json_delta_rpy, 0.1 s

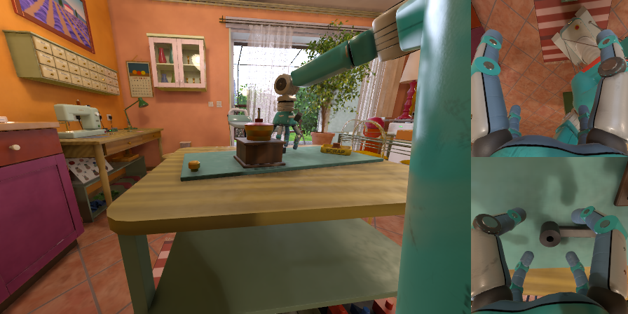R 441 -619 821, 0 -1 -100, 98 20 0, 73, tips 0 -45 123, 42 0 123, 0 42 124, -41 0 123. L 411 84 1206, 0 0 -100, 0 -100 0, 126, tips 0 73 123, 73 0 123, 0 -73 123, -73 0 123. Base. Head -45 14. Camera 145 -66 923, 69 -69 -24, -71 -71 0

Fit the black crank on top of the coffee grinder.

{"right": {"position": {"x": 0.2, "y": 0.2, "z": -1.8}, "grip": 0.45, "thumb": {"thumb_x": 0.0, "thumb_y": 4.1, "thumb_z": 0.0}, "index": {"index_x": -3.3, "index_y": 0.0, "index_z": 0.0}, "middle": {"middle_x": 0.0, "middle_y": -4.2, "middle_z": 0.0}, "ring": {"ring_x": 3.5, "ring_y": 0.0, "ring_z": 0.0}}}
